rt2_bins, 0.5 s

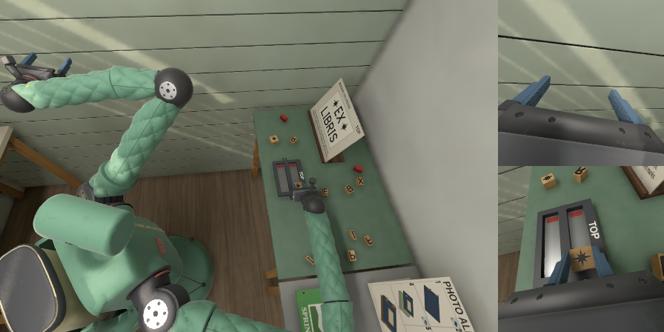R 801 -195 899, 41 61 -67, 83 -56 0, 41. L 240 669 1345, 67 74 -7, 73 -67 -10, 110. Base. Camera 298 -349 1947, 32 33 -89, 76 -65 4

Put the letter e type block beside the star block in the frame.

0 128 128 131 128 128 127 126 128 128 128 128 128 128 0 128 128 128
